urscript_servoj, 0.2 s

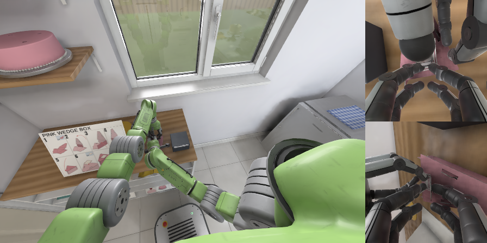R joints -39 -12 31 81 129 72 23, 556 34 950, 76 3 -64, -64 -1 -76, 15, tips 18 -15 147, 18 16 147, -18 15 147, -18 -15 146. L joints -19 52 10 21 144 114 61, 605 12 934, -17 3 -99, 18 98 0, 5, tips 18 11 147, 18 -10 146, -18 -10 147, -18 10 147. Torso joints 818. Base. Camera 106 -24 1660, 61 -20 -77, -31 -95 0
servoj([-0.6749, -0.2112, 0.5463, 1.4195, 2.2431, 1.2505, 0.4049]) # right
rq_move(224) # right
set_thumb([0.018, -0.015, 0.147]) # right
set_index([0.018, 0.016, 0.147]) # right
set_middle([-0.018, 0.015, 0.147]) # right
set_ring([-0.018, -0.015, 0.146]) # right
servoj([-0.3292, 0.9133, 0.1709, 0.3688, 2.5148, 1.9818, 1.0677]) # left
rq_move(245) # left
set_thumb([0.018, 0.011, 0.147]) # left
set_index([0.018, -0.010, 0.146]) # left
set_middle([-0.018, -0.010, 0.147]) # left
set_ring([-0.018, 0.010, 0.147]) # left
set_torso([0.818])
set_base([0.000, 0.000, 0.0000])

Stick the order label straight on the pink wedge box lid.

servoj([-0.6703, -0.2039, 0.5436, 1.4122, 2.2482, 1.2464, 0.4034]) # right
rq_move(226) # right
set_index([0.018, 0.015, 0.147]) # right
set_middle([-0.018, 0.014, 0.147]) # right
servoj([-0.3278, 0.9752, 0.0783, 0.3490, 2.5501, 1.9147, 1.0999]) # left
rq_move(244) # left
set_index([0.018, -0.011, 0.147]) # left
set_ring([-0.018, 0.011, 0.147]) # left
